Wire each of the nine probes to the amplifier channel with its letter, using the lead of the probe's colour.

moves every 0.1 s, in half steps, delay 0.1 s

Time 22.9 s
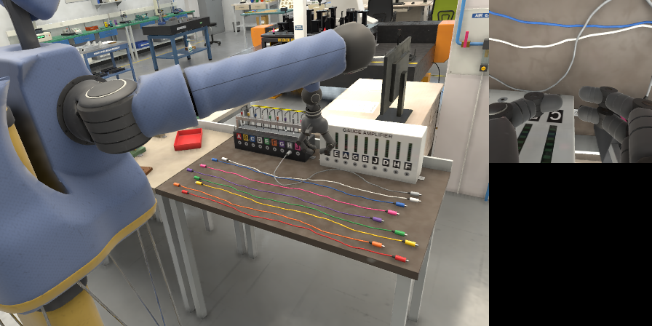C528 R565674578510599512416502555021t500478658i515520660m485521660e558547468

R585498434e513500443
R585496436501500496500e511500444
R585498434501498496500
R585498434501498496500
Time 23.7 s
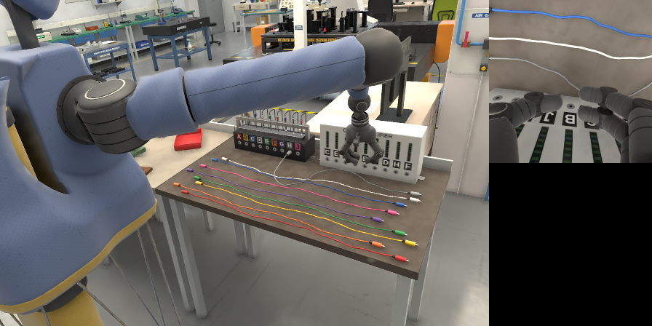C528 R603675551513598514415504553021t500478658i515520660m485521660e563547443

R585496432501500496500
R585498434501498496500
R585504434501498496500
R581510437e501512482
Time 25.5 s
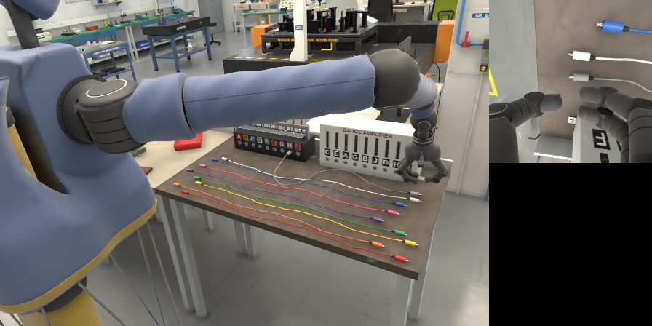C528 R641681522517597516414507551021t500478658i515520660m485521660e564555428

hold
R497506496492500503500
R497514494485502508500
R497524496478502512500
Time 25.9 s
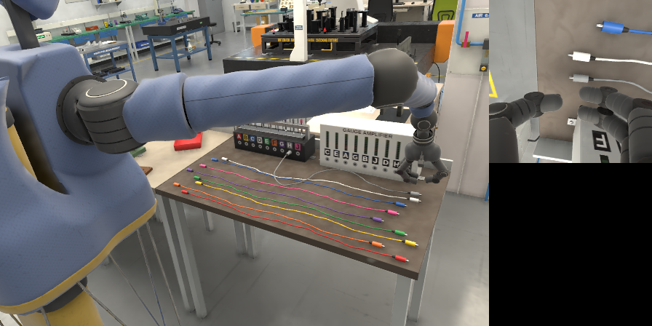C528 R641682522515598513414507551021t500478658i515520660m485521660e564555430

R497528496474502514500
R497530496472502516500e484550644
R497532492472502515500e477566647
R493536495481500509500e479562613
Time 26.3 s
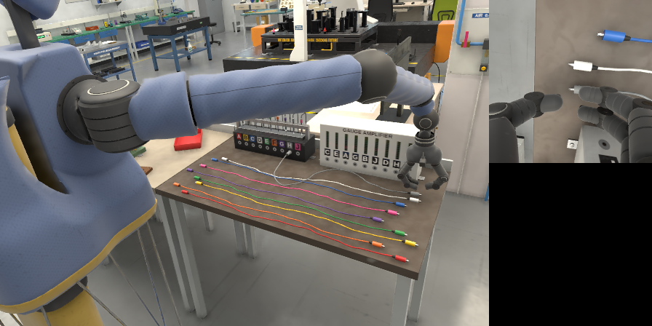C528 R642690520503600493414507551021t500478658i515520660m485521660e561562458

R493532495490500504500e485552569
R490518485
R484506478
R482498473
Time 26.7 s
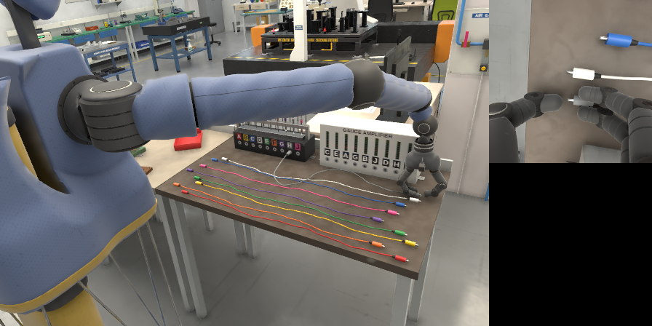C528 R640695517502599489414507551021t500478658i515520660m485521659e560566461

R482498476i500501501m500500501
R488498486
R493498495
Rm500501501
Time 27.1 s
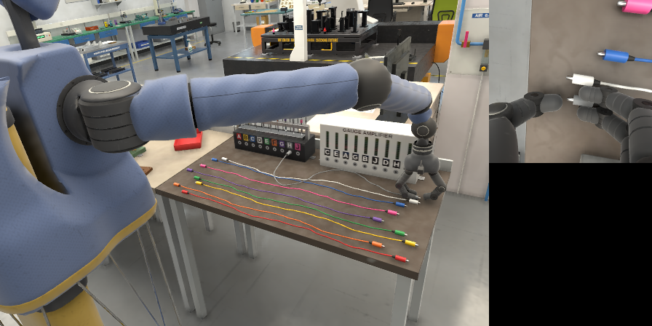C528 R638695515502599489414507550021t500477658i515521660m485520659e561565456

hold
hold
R495478497500504500500
R495458497502510500500m500502501
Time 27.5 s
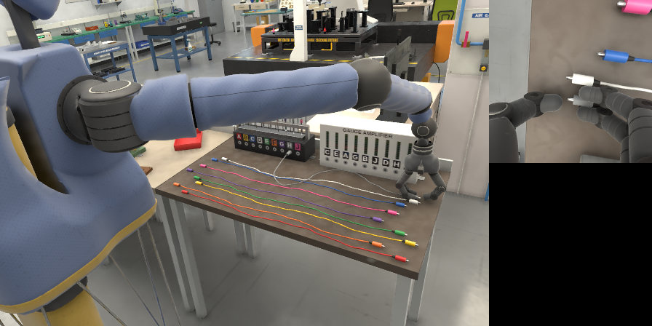C528 R638694514502599489415507551021t500477658i515521660m485521660e562564455

R496448499504520499500
R494454499504532499500m500501500
R492468501504538497500m500499500
R494482501504538497500m500499500
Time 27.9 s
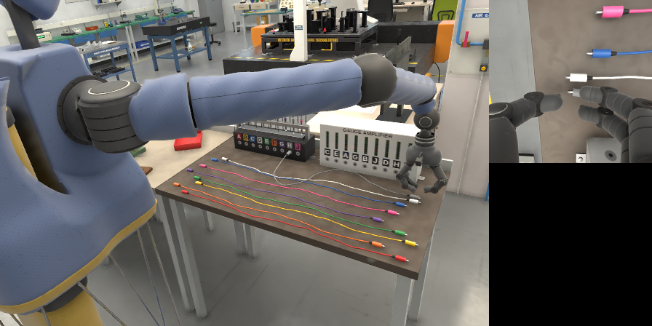C528 R637685514501600491427507568022t500477658i515521661m485522660e562561450

R494492499506538497500
R494494501506538497500
R494494499504538497500e500512500
R494492499504538497500
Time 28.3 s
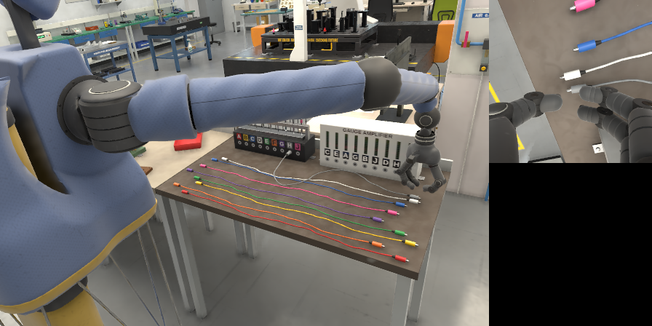C528 R637685515501600494449505586021t500477658i515521661m485521660e563562446

R494492499504538497500
R494490501505538495500
R494494501503538495500
R496494499503538495500
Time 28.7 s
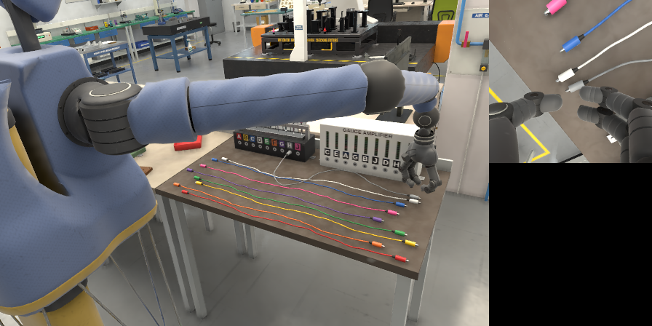C528 R637684515503600497475504597021t500477658i515521661m485521660e563563441

R494494501503538495500
R494494499503538495500e502508500
R496492501503538495500
R496492501501538496500
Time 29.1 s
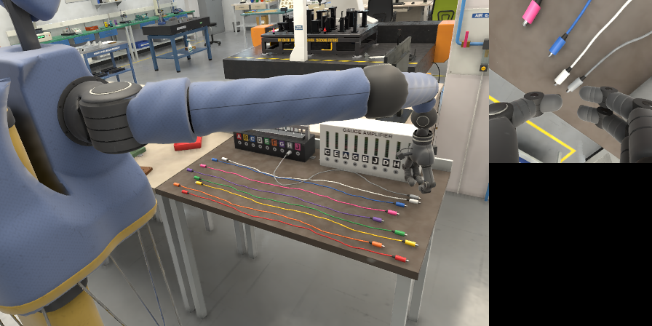C528 R636683515506600498503502600021t500477658i515521661m485521660e564563438

R494494499501538494500
R496492501501538494500
R496492499501536494500
R496492501499534496500
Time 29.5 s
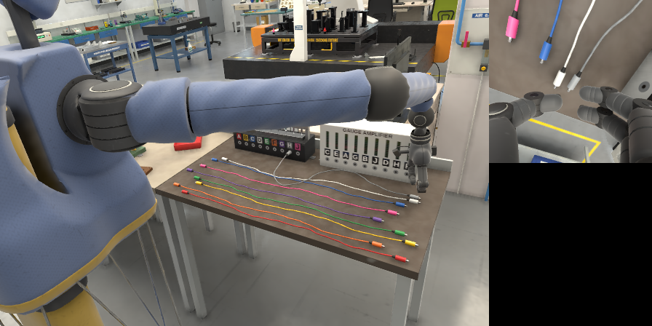C528 R636683515509600496531501595021t500477658i515521661m485521660e564565437

R496494501499530496500
R496494503499522496500
R496496499500512498500
hold
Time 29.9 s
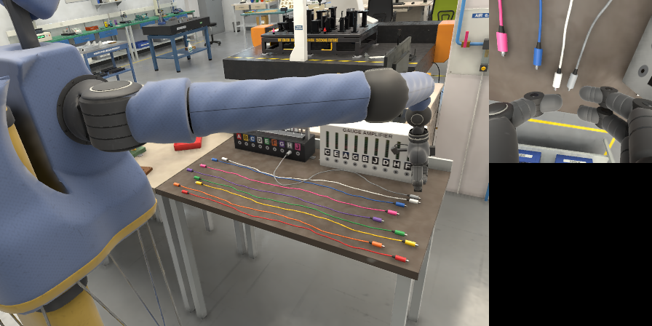C528 R636682515510599494546500589021t500477658i515521661m485521660e564566438

hold
hold
R494504503496506503500t500502499i500498499m500498499e499502543
R491514507491510507500t500509495i500492496m500492496
R488524514485516510500t500502499i500497499m500498499e489508613
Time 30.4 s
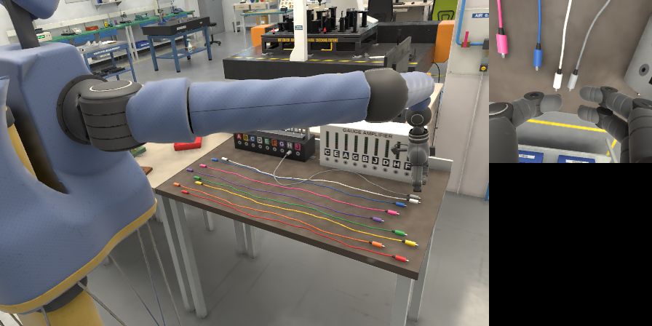C528 R636683516508599492549503587020t500478658i515520660m485520660e563565444

R486534516484520513500t500509496i500492497m500492497e480520633
R490530516484520513500t500499503i500501502m500501502e470532642
R490532512488516512500t500503500i500497500m500497500e465542637
R491530505493510507500t500496503i500503502m500503502e471542602
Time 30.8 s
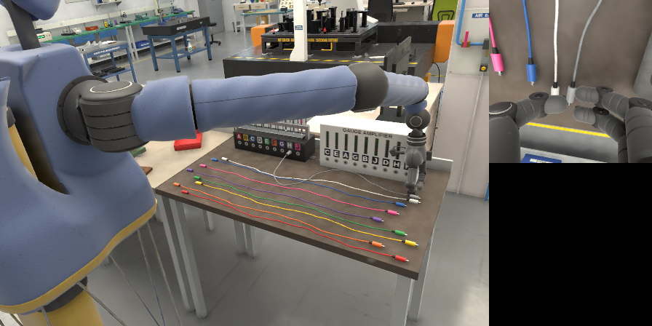C528 R634691518497598481559517579008t500485656i515515659m485515658e559569468

R494524501e481534560
R495510497
R493502497t500499501m500501501
hold
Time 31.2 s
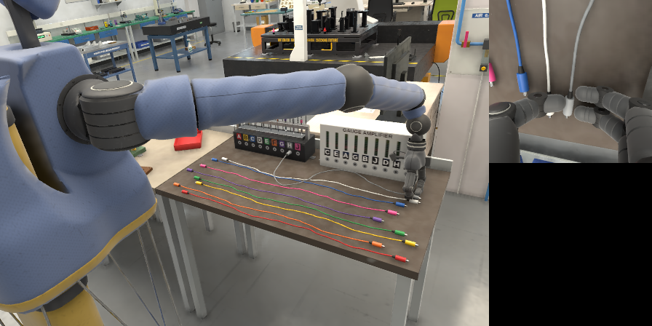C528 R633695519495598480561519577013t500482658i515516659m485517660e557571472

Rt500505500i500497501m500496500
Ri500496501m500495500
R495498497t500505500m500495500
Rt500499500i500496501m500495500
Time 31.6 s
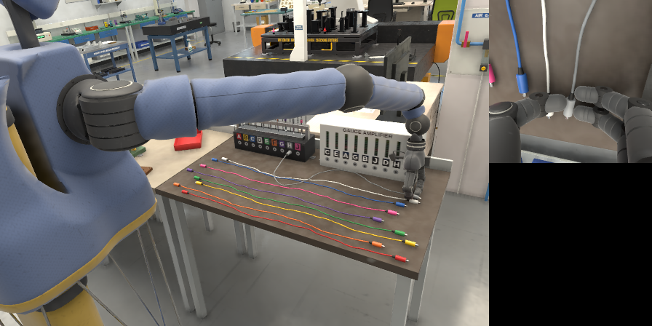C528 R633695519495598480561519577006t500485658i515513659m485514660e557571472

Rt500503498i500498499m500496498
Rt500513492i500490495m500489494
Rt500523485i500484490m500483489
Rt500525483i500482489m500480487
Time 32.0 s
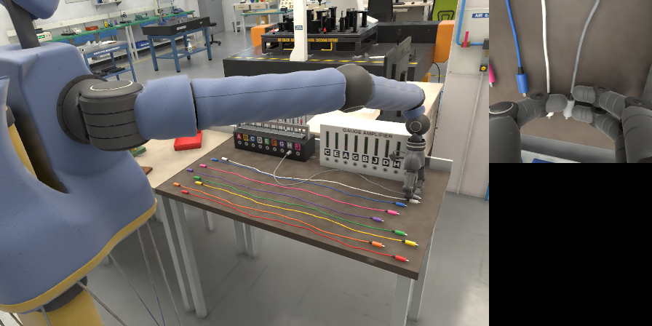C528 R633695519495598480561519577004t500485659i515511659m485513660e557571472

Ri500482489m500479487
Rt500524482
Rt500524482m500478487
Ri500482489
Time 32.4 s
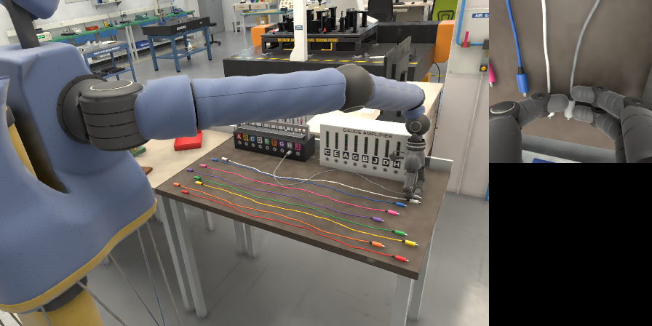C528 R633695519495598479561519577003t500486659i515510659m485513660e557571472

hold
hold
hold
hold
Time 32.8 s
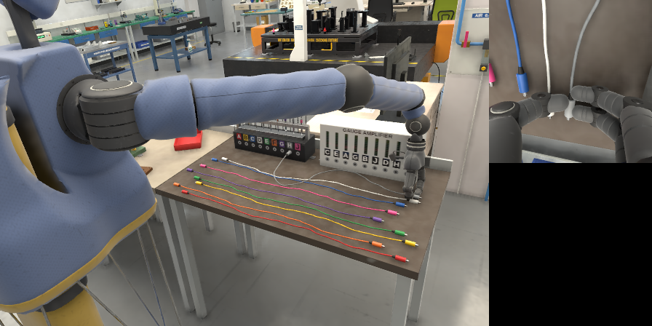C528 R633695519495598480561519577003t500486659i515510659m485513661e557571472

hold
hold
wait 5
R495486497
R495470497500496500500
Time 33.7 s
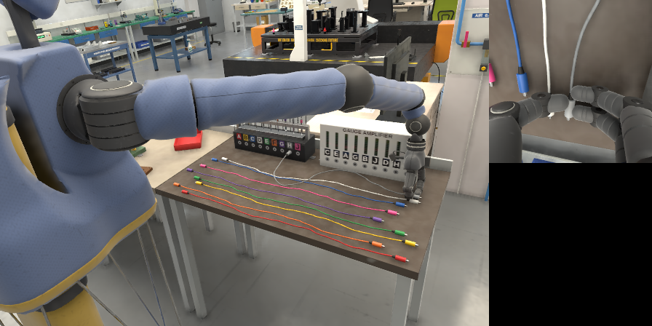C528 R633695519495598479561519577003t500486659i515510659m485513661e557571472

R494446499500486500500
R492428499502476498500
R488426500504468497500
R488434500504464497500
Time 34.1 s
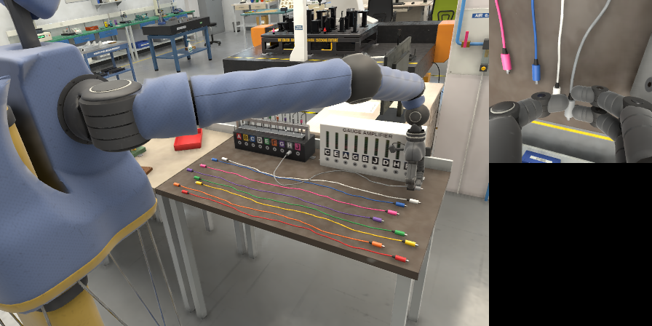C528 R633683519499598480548517586003t500486659i515510659m485513661e560560462

R487456506504462499500e504466477
R485474510504462499500
R482486513504464499500
R481490511504464499500
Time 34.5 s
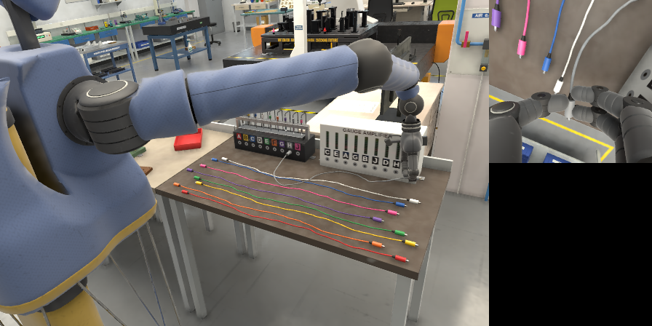C528 R630677521505599484523515596003t500486659i515510659m485513661e561553455

R481494509504464499500
R481494511504464499500
R482494513506462499500
R481496511506462499500
